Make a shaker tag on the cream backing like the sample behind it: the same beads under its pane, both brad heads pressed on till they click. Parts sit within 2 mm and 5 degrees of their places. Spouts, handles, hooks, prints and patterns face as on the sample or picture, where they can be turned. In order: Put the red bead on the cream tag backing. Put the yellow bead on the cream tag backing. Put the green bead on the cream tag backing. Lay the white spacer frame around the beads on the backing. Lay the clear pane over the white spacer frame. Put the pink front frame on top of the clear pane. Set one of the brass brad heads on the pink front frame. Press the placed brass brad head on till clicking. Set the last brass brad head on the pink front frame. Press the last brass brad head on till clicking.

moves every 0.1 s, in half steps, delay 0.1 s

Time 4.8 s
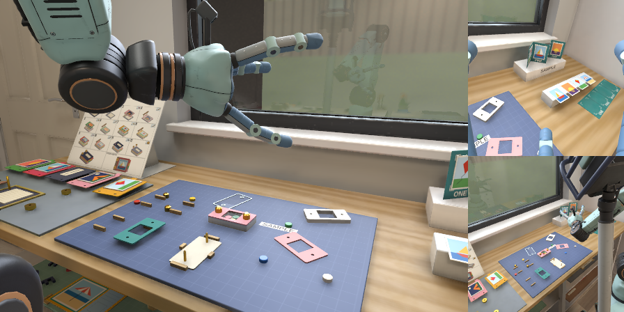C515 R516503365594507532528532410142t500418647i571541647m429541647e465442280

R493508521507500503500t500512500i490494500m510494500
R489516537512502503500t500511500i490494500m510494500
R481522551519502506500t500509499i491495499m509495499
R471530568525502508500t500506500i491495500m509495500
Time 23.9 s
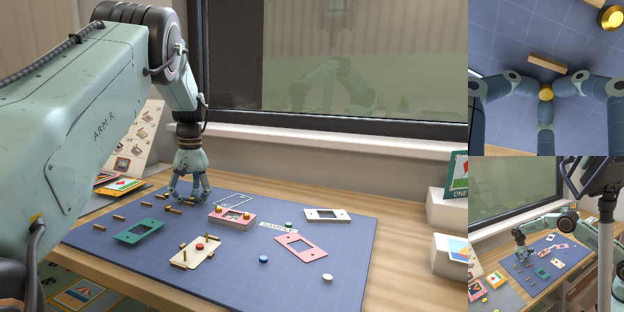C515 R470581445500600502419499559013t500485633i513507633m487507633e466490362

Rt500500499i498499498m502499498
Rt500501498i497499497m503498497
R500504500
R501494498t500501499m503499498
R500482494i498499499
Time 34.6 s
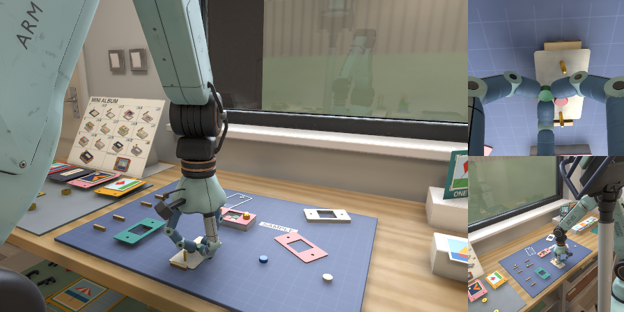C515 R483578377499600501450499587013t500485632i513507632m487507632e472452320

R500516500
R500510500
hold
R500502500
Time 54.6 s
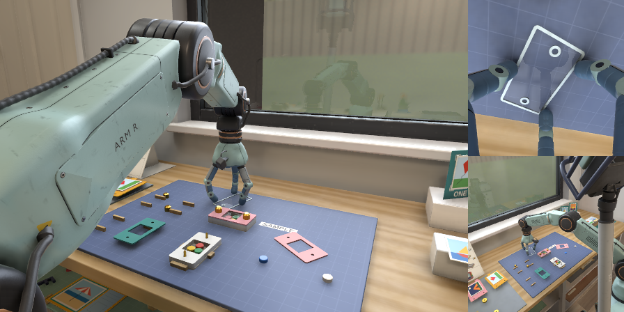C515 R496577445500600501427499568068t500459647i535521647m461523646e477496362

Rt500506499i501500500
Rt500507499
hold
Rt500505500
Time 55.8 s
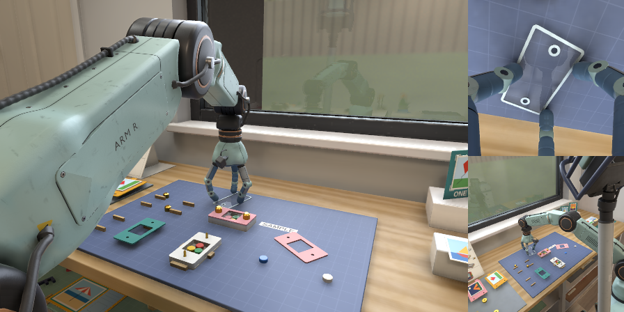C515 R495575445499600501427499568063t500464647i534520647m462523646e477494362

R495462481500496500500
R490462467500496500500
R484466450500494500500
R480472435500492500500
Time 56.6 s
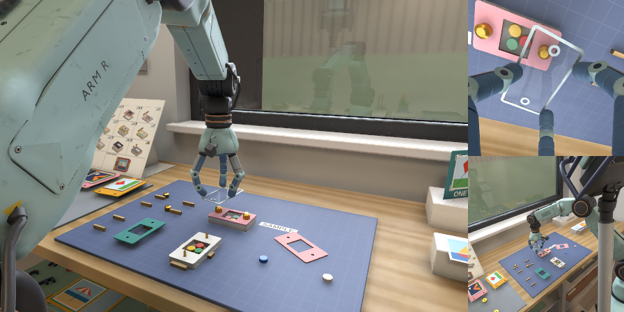C515 R488564419500600502419499559063t500464647i534520647m462523646e474466341

R471500403500488500500
R472502406498488499500
R475506416497490501500
R477510425497490501500
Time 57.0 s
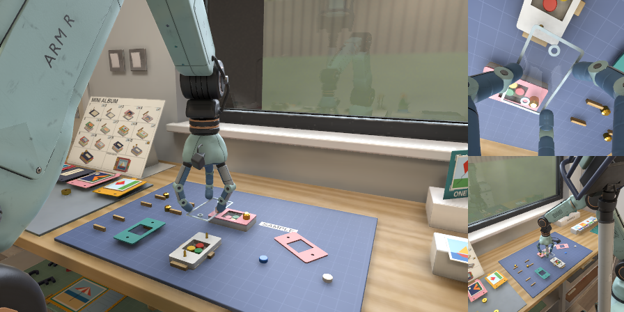C515 R482565399500600502415499552063t500464647i534520647m462523646e471455326

R482512436497492501500
R484512445497494501500
R487512458500494500500
R490512467500496500500
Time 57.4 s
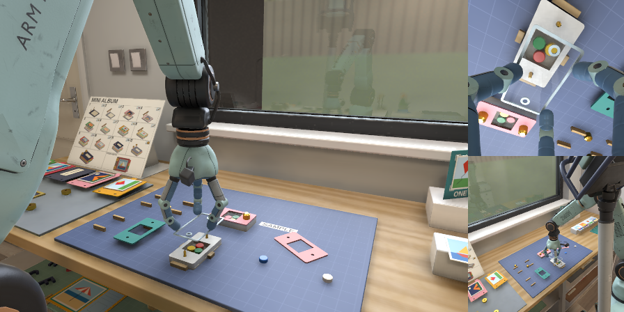C515 R479567386500600502412499547063t500464647i534520647m462523646e470451319

R494510478
R496510490498498499500
hold
R500502500
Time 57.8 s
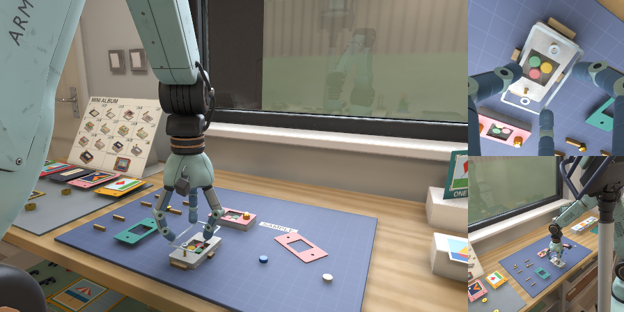C515 R478569383500600501411500546063t500464647i534520647m462523646e469451318

hold
hold
R502504501500504500500
R502508501500508500500
R502512501500508500500
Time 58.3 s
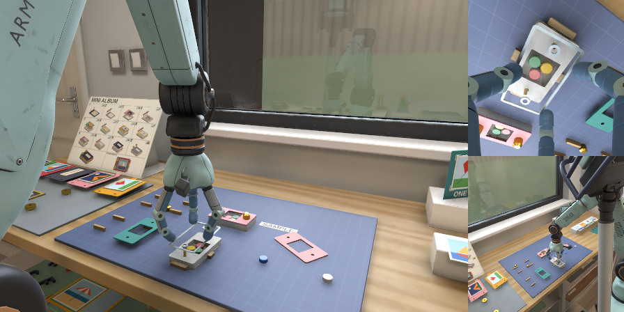C515 R478570383500600501412500548063t500464647i534520647m462523646e470451319

R500514500
R500516500
R500516500
R500514500
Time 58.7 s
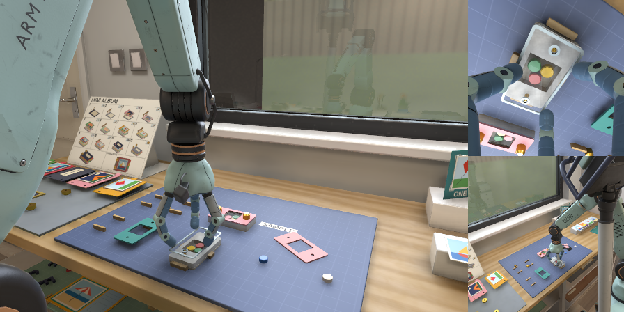C515 R478573383500600501413500550063t500464647i534520647m462523646e470452321

R500510500
hold
hold
hold
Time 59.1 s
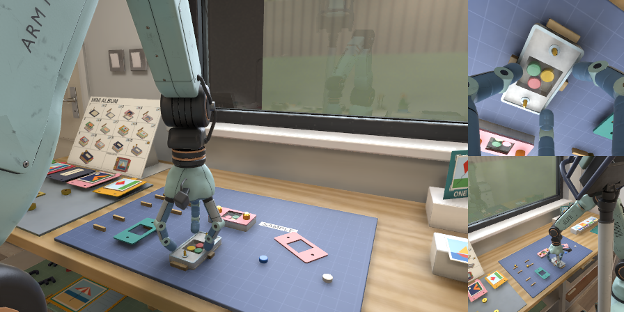C515 R478575383500600501413500550063t500464647i533520647m462523646e470453321

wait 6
Rt500499500i501500500m500499500
Rt500494500i504502500m498500500
Rt500489500i507503500m497501500
Rt500489500i507504500
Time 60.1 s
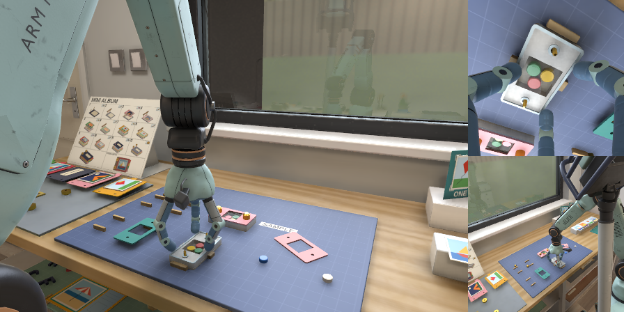C515 R478575383500600501413500550069t500459647i537521647m461523646e470453321

Rt500492500
Rt500497500m498501500
hold
Rm498501501
R500496500
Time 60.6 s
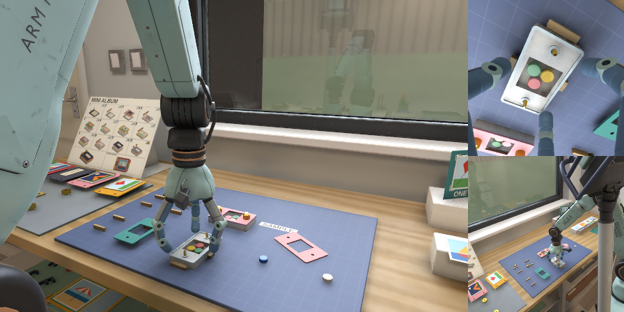C515 R478575383500600501413500550079t500452647i541524647m459524646e470453321

R500488500
R500474500
R500462500m501500500
R500464500
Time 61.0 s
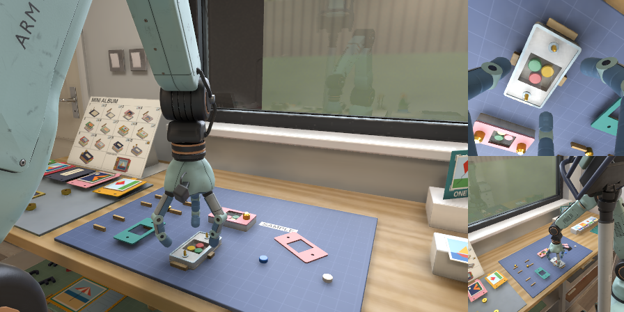C515 R478569383500600501413500550080t500452647i541524647m458524647e470451318

R500476500
R499486502
hold
hold
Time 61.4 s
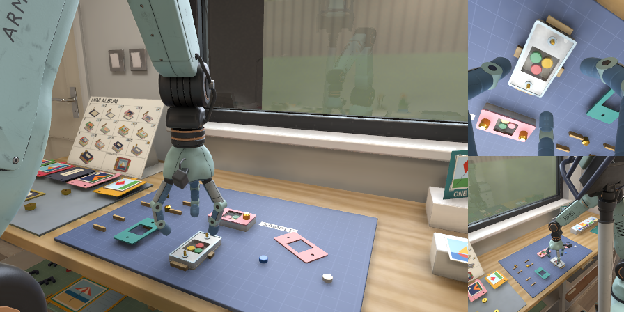C515 R478566383500600501413499550080t500452647i541524647m458524647e469450316

hold
Rt500498501i503501501m498501500
Rt500488503i511506503m490506502
Rt500480503i521512502m479512502
Rt500472499i525514499m475514499
Ri519511497m481511497
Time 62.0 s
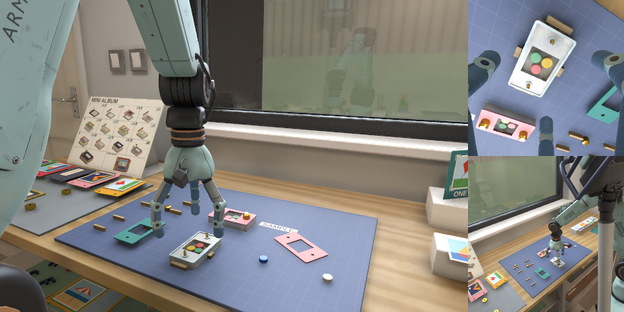C515 R478566383500600501413500550124t500431650i561535649m439535649e469450316

Rt500486496
Rt500494498
hold
Rt500500501
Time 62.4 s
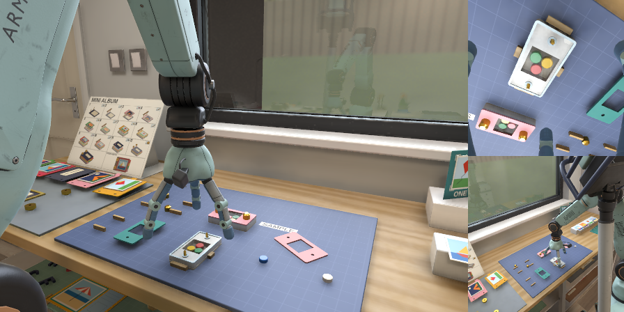C515 R478566383500600501413500550142t500417646i571541647m430541646e469450316

Rt500503501i498499500m502498500
R503496499500498500500t500513500i490494500m511494500
R504492500i490494500m510494500
R508488501500494500500t500510499i491495499m510494499
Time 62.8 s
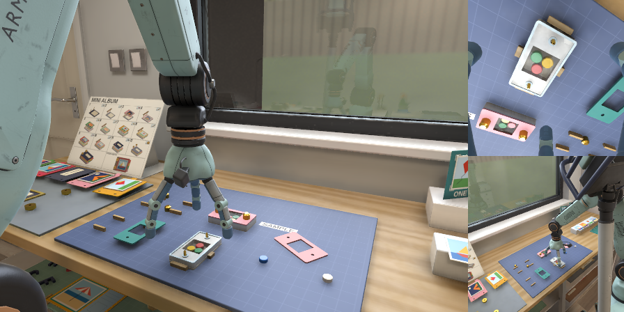C515 R478565383500600501413500549127t500428647i562536647m438536647e469450316

R514488502500490500500t500507500i491495500m510494500
R522490500500486500500t500506500i490494500m510494500
R526492500500484500500t500506500i490494500m511494500
R530496500500482500500t500506500i490494500m510494500
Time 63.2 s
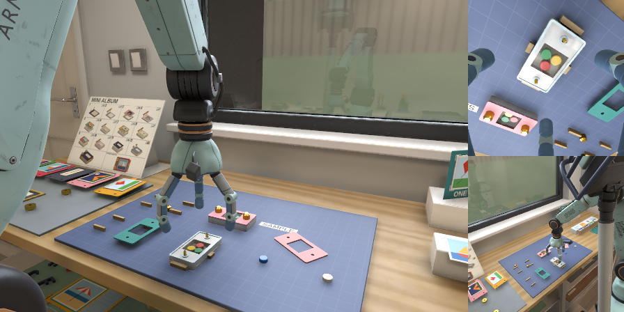C515 R483563383500600501408499540104t500437647i551529647m450529647e470449315

R535498500500478500500t500507500i490494500m510494500
R539500499500476500500t500508500i490494500m510494498
R541502500500474500500t500509500i490494496m510494494
R539504499500474500500t500509500i490494491m510494490
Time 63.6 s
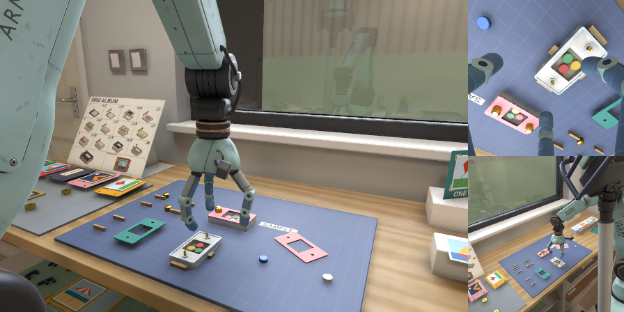C515 R491563383500600501403499523078t500446647i539522646m463521644e472450316

R541504500500474500500t500509500i488494487m511494489
R541504500500474500500t500511495i490495490m510494492
R539506499500474500500t500512491i490495494m509495496
R539508499501474498500t500511488i491495498m508495498
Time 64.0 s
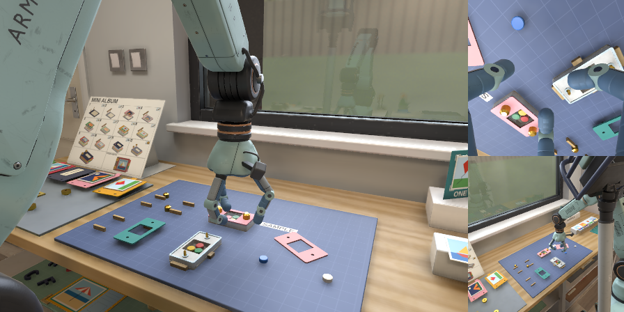C515 R500564383499600501400499503049t500460642i525515633m476514633e475452317

R541510500501474498500t500512490i495497499m505497499
R542510498500474500500t500510495i496497500m505497500
R542512498500474500500t500507498i496497500m504498500
R539512499500474500500t500505499
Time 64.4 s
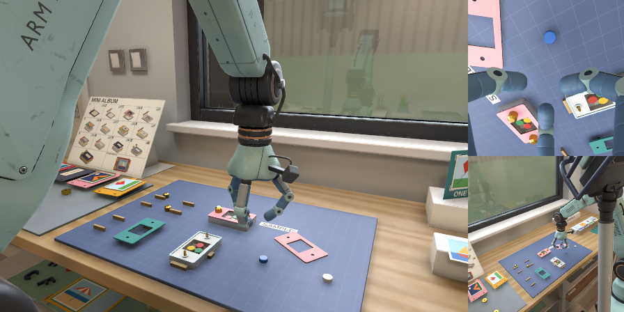C515 R509566383499600501401500483030t500473633i519511633m482510633e478454320

R539514499500476500500t500505500
R539516501501476498500t500507500
R539518499501476498500t500504499i497499498m503498498
R535520500500476500500t500501500i499500500m500499500
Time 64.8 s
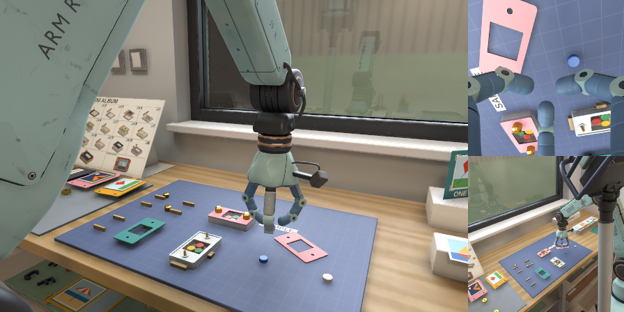C515 R518569383500600501406500465022t500480632i516509632m484509632e483457323

R530520500500480500500t500501499i497498499m503498499
R526522500501484498500t500501501i501500501m499501501
R522522500501488498500
R513520499500492500500i502501501
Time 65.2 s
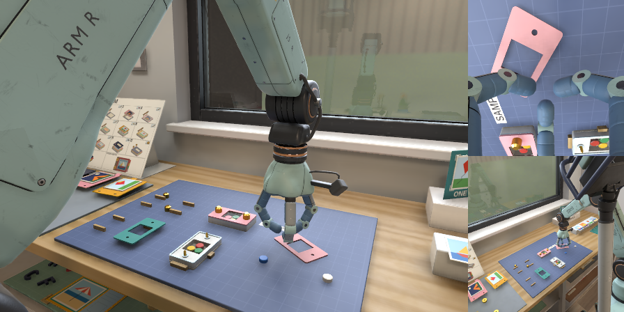C515 R524574384500600501412500453020t500481633i515509632m485509632e486460325

R507516499500496500500
hold
R500504500
hold
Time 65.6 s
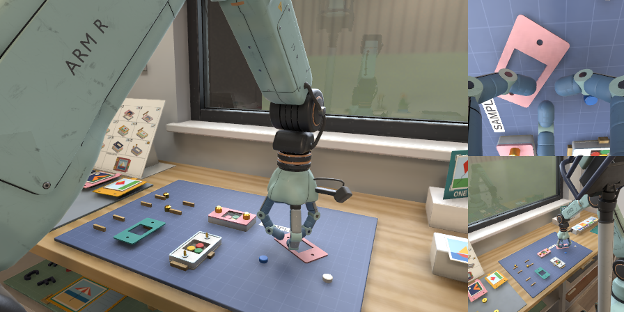C515 R525576383500600501413500451022t500481633i516509633m484509633e487461326

hold
R500504500500498500500
R500510500
R500518500
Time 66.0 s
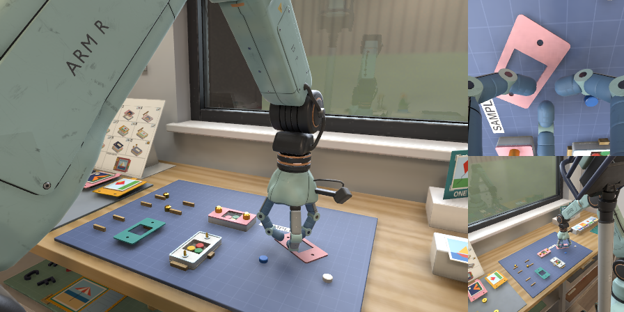C515 R525577383500600501413500450022t500481633i516509633m484509633e488462327

R500524500501500498500
R500520500
R500514500
hold
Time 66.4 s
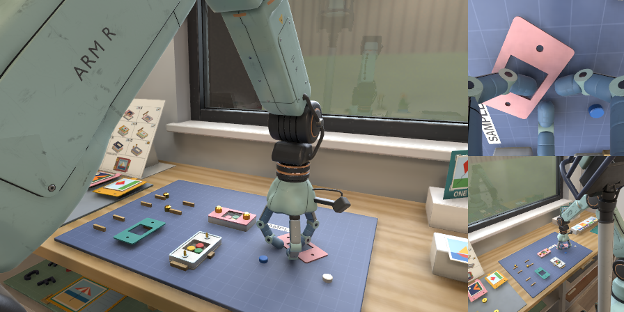C515 R525581384501600501413501450022t500481633i516509633m484509633e489463328

R500504500
hold
Rm499500500
Rt500505500i496498500m504497500
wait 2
Rt500504500i496498500m504498500
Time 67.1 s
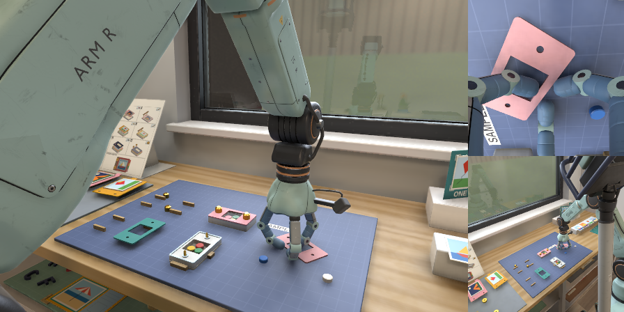C515 R525582384501600501413501450015t500485632i514508632m487508632e489463328

Rt500504500i496498500m504498500
Rt500499500i496498500m500500501
Ri496497500
Ri495497500m499500500
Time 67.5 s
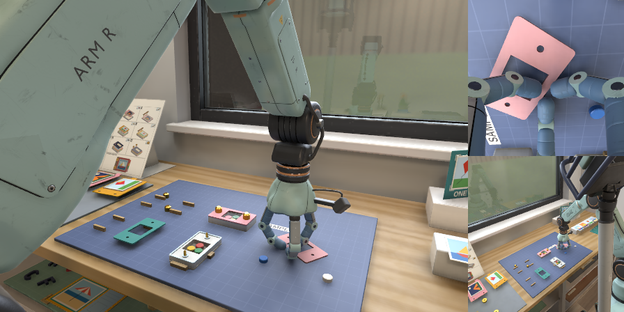C515 R525581384501600501413501450011t500485633i511507633m488507633e489463328

Ri496497500
Ri499499499m501500499
Rt500501499m503500499
R499498502
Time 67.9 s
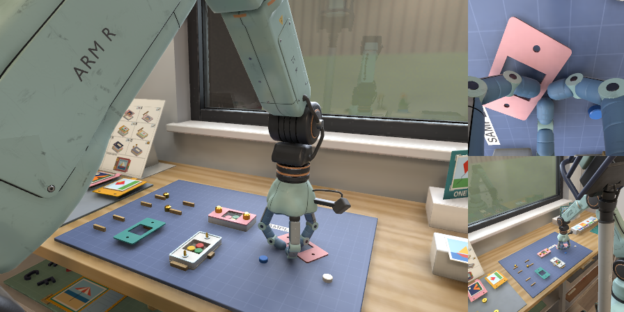C515 R525582383501600501413501450010t500485632i509506632m488507632e489463328

R497488501500502500500t500501500m501499500
R491478501500506500500
R485472500500510500500
R475472503500514500500
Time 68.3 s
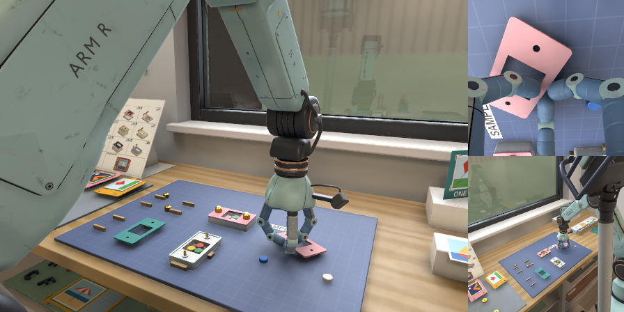C515 R523577383501600501411501454009t500485632i509506632m489506632e487461327

R466474503499518502500m501500500
R460478503499522502500
R454482502500526500500
R447484502500530500500i499499500
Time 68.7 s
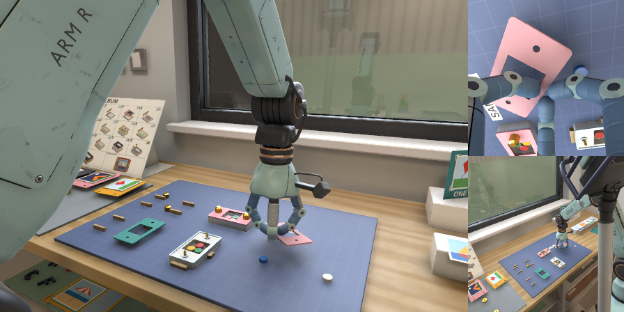C515 R514573384501600501405501469009t500485632i509506632m490506632e482457324

R441486501500532500500t500502500
R438488502500534500500t500502499
R438492502499536502500
R438496502499536502500
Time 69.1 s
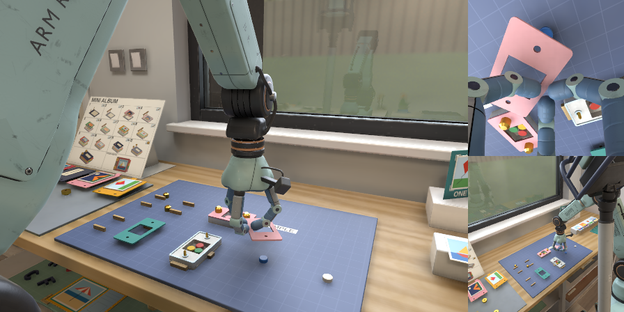C515 R501570384501600501400501495008t500486633i509506633m490506632e476454321

R438498502499536502500i499498499
R440500503500534500500
R442502504500534500500
R446504503501532503500
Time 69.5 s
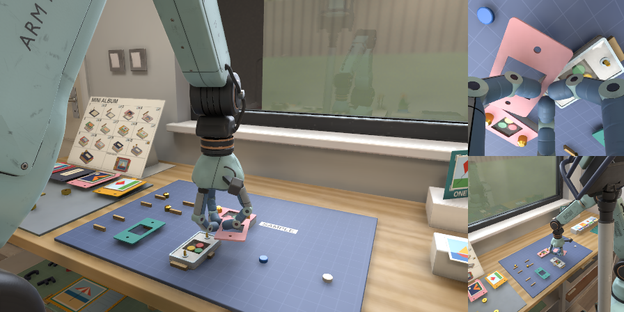C515 R488570385501600501402500522008t500486633i509506633m490506632e472452320

R452504501501526503500
R459506500499522502500
R464506502500520500500
R471508501500516500500
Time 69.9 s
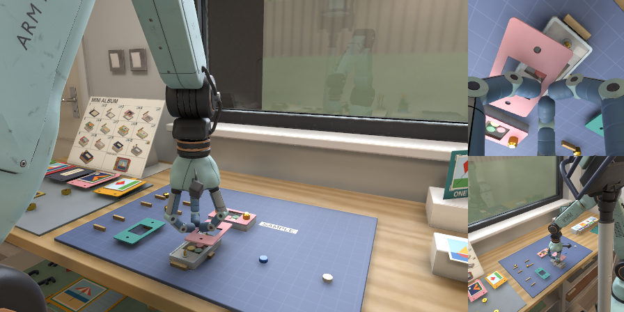C515 R478571385500600501408499539008t500486633i509506633m490506632e470452320

R478508501500512500500
R485510500500510500500
R491508501
R496504500499502502500
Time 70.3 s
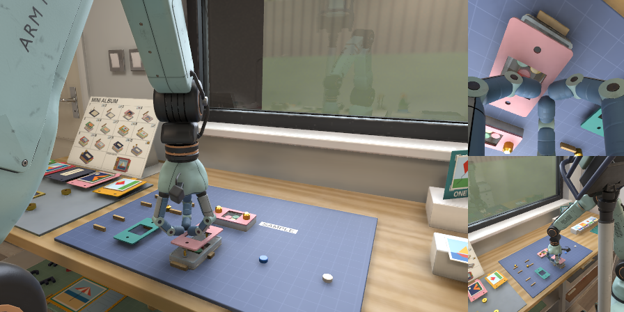C515 R474573385500600501411500546008t500486633i509506633m490506632e469452321

hold
hold
R500504500
R499506502500502500500
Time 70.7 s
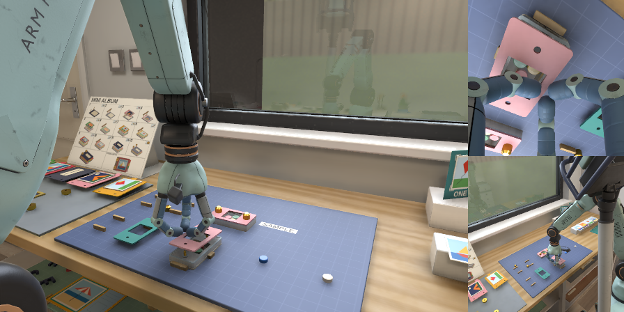C515 R474574385499600501411499546008t500486633i509506633m490506632e469453322

R499510502
R500514500
R500516500
R500514500
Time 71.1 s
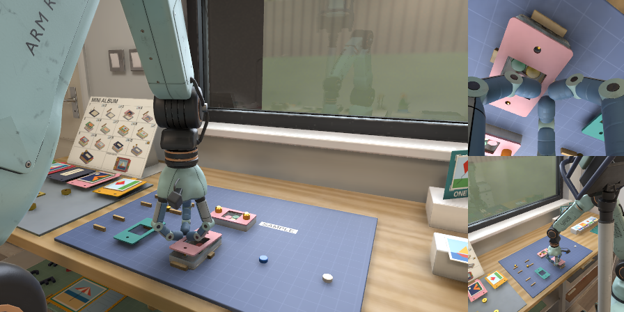C515 R474576385499600501412499547008t500486633i509506633m490506632e470454324

R500512500
R500508500
hold
hold
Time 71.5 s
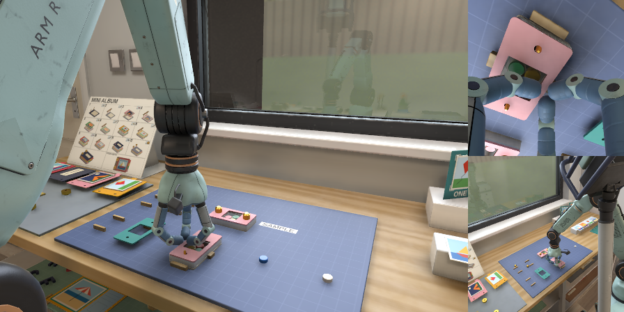C515 R474578385499600501412499547008t500486632i509506633m490506632e470454325

R500502500t500501500i500499500
Rt500500501i500500501
Rt500498500i502501500m498501500
Rt500495500i504502500m496502500
Rt500493500i508504500m494503500
Rt500496500i508504500
